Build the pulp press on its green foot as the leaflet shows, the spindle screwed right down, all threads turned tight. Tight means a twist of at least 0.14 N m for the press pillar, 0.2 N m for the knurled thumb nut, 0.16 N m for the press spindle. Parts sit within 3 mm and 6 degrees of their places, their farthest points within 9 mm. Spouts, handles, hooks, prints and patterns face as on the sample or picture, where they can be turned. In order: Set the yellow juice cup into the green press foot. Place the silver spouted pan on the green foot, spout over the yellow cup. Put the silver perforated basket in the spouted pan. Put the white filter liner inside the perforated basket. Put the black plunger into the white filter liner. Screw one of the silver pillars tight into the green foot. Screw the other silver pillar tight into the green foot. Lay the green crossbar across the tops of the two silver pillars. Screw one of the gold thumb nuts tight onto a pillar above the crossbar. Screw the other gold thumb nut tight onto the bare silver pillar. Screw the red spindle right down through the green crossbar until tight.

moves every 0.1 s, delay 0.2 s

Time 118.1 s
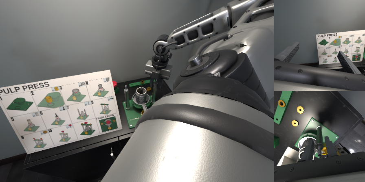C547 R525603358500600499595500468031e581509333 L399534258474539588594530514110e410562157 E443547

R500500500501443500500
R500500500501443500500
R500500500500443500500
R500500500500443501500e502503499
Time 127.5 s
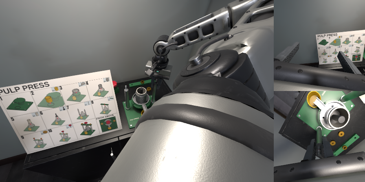C547 R525603358499600500407500536019e581510333 L399534258474539588594530514110e410562157 E443547

R500500500499557500500
R500500500499557500500
R500500500499557500500
R500500500499557500500e500504501
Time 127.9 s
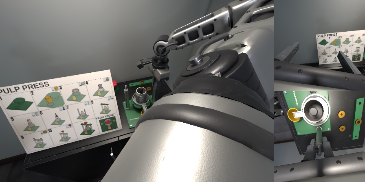C547 R525603358499600500464500593019e581510333 L399533258474539588594530514110e410562157 E443547

R500500500498557500500
R500500500498557500500
R500500500498557500500
R500500500498557500500
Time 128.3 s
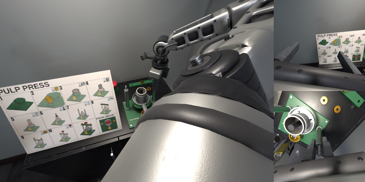C547 R525603358500600500554500584019e581510333 L399534258474539588594530514110e410562157 E443547

R499500500499556500500
R499500500499556501500e500502500
R500500500499557501500
R499500500499557501500
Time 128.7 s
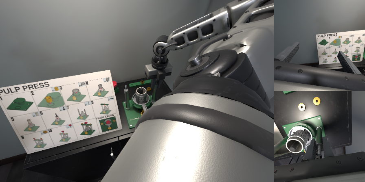C547 R525603358500600500599500517019e581510333 L399534258474539588594530514110e410562157 E443547

R499500500499557501500
R499500500499557501500e502502499
R499500500499557501500
R499500500499556501500
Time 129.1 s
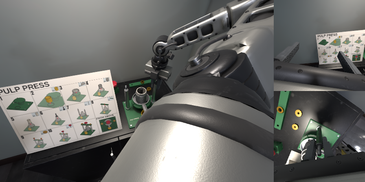C547 R525603358501600500578499438019e581510334 L399534258474539588594530514110e410562157 E443547

R500500500499556501500
R500500500500553501500
R499500500500534501500
R499500500500513501500
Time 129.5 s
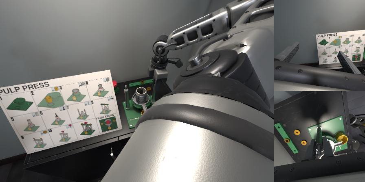C547 R525603358501600500508499400019e581510334 L399534258474539588594530514110e411562157 E443547

hold
hold
R500500500500500501511
hold
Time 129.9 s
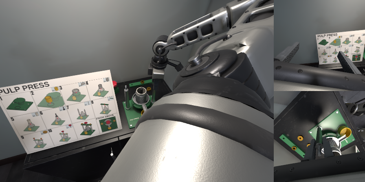C547 R525603358500600499487500401019e581510334 L399534258474539588594530514110e410562157 E443547

R500500500500496501500
R500500500500476500500
R500500500500456500500e501503500
R500500500500446500500
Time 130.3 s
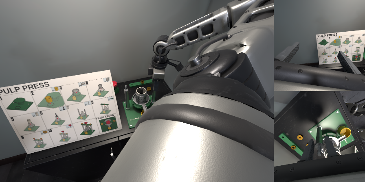C547 R525603358499600499493499400030e581509333 L399534258474539588594530514110e410562157 E443547

R500500500500443501500
R500500500500443501500
R500500500500443500500
R500500500501443500500e501502500
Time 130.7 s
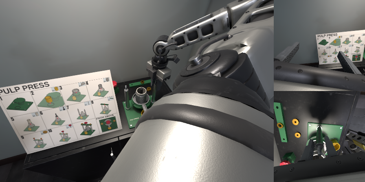C547 R525603358499600499566500425030e581510333 L399534258474539588594530514110e410562157 E443547

R500500500501444501500
R500500500500444501500
R500500500500443500500
R500500500500443500500
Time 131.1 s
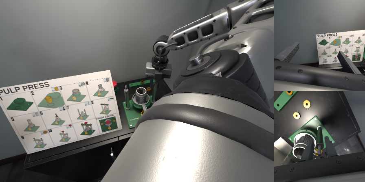C547 R525603358499600499600501498030e581510333 L399534258474539588594530514110e411562157 E443547

R500500500500443500500e501503500
R500500500501444501500
R500500500501444501500
R501500500500443500500
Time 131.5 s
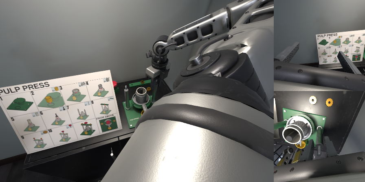C547 R525603358500600499568501573030e581510333 L399534258474539588594530514110e411562157 E443547

R500500500500443500500
R500500500500443501500
R500500500500443501500e501502499
R500500500500444500500
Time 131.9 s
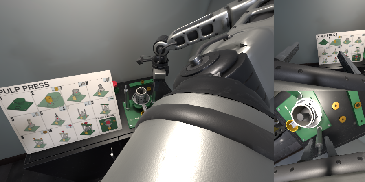C547 R525603358500600499492501600030e581510333 L399534258474539588594530514110e411562157 E443547

R500500500501444500500
R500500500501443500500
R500500500500443500500
R500500500500443500500e501502500
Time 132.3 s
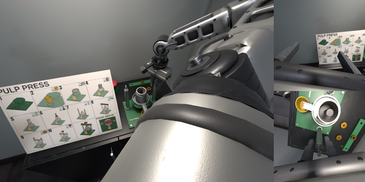C547 R525603358500600500421500561030e581510333 L399533258474539588594530514110e410562157 E443547

R500500500500447501500
R500500500500467501500
R500500500500488500500
hold
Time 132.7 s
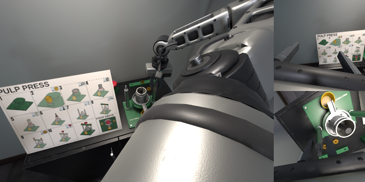C547 R525603358499600499401499488030e581510333 L399534258474539588594530514110e410562157 E443547

R500500500500500500481
hold
hold
hold
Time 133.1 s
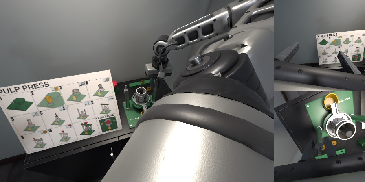C547 R525603358499600499401499484029e581510333 L399534258474539588594530514110e410562157 E443547

R500500500500504500500
R500500500500523499500
R500500500499544499500
R500500500499554499500
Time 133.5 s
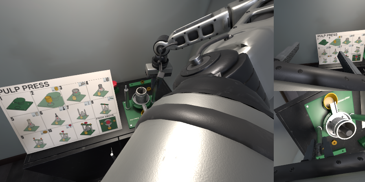C547 R525603358499600499401499490019e581510333 L399534258474539588594530514110e410562157 E443547

R500500500499556499500e502503500
R500500500499557500500
R500500500499557500500
R500500500499557500500
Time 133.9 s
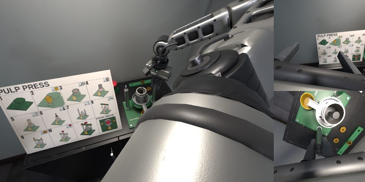C547 R525603358499600500422500563019e581510333 L399534258474539588594530514110e410562157 E443547

R500500500499557500500
R499500500498557500500
R499500500498557500500e502504500
R499500500499557500500
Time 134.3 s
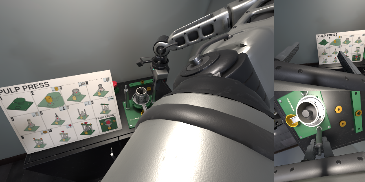C547 R525603358500600500495500600019e581510333 L399534258474539588594530514110e410562157 E443547

R499500500499556500500
R500500500499556500500
R500500500499557500500
R499500500499557501500
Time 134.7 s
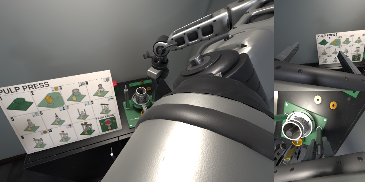C547 R525603358500600500570500571019e581510333 L399534258474539588594530514110e410562157 E443547

R499500500499557501500
R499500500499557501500
R499500500499557501500e502503499
R499500500499556501500
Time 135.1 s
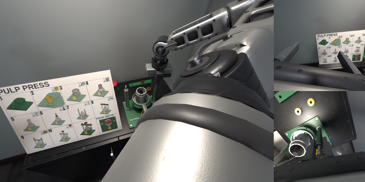C547 R525603358500600500600500495019e581510334 L399534258474539588594530514110e410562157 E443547

R500500500499556501500
R500500500499557501500
R500500500499557501500
R499500500499557501500
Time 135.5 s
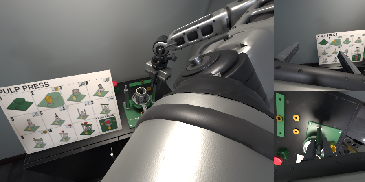C547 R525603358500600500564500423019e581510333 L399534258474539588594530514110e410562157 E443547

R499500500499553501500e502502499
R500500500500534501500
hold
R501500500499504499500
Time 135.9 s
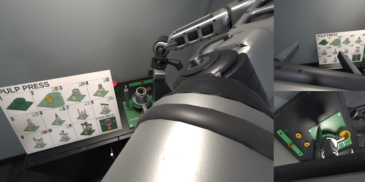C547 R525603358499600500494500400020e581510333 L399534258474539588594530514110e410562157 E443547

hold
hold
R501500500499502499517
hold
hold
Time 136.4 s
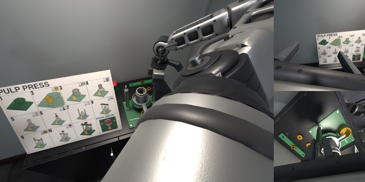C547 R525603358499600500489500401019e581510333 L399534258474539588594530514110e411562157 E443547

hold
hold
hold
R500483500
R500466500500499500500
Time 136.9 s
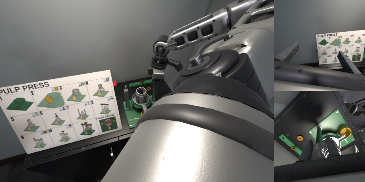C547 R525603358500600499487499401037e581510333 L399534258474539588594530514110e411562157 E443547

R500461500500492500500
R500467500500482500500
R500479500500466501500
R500491500500451501500e504503496
